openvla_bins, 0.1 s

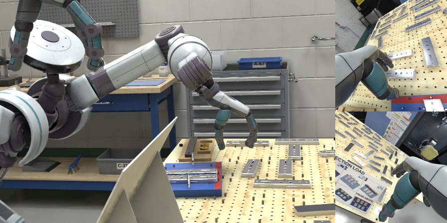R -187 -86 903, 6 98 19, 97 -1 -22, 119, tips 21 -14 152, 30 130 154, 6 130 155. L 209 96 1677, 5 98 21, -97 9 -21, 68, tips 21 -14 153, 34 -102 155, 9 -102 154. Camera 521, -6 -98 -19

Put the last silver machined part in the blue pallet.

128 128 128 128 128 128 255 128 128 128 128 128 128 128 128 128 136 128 134 129 150 133 146 128 128 128 128 128 128 128 128 128
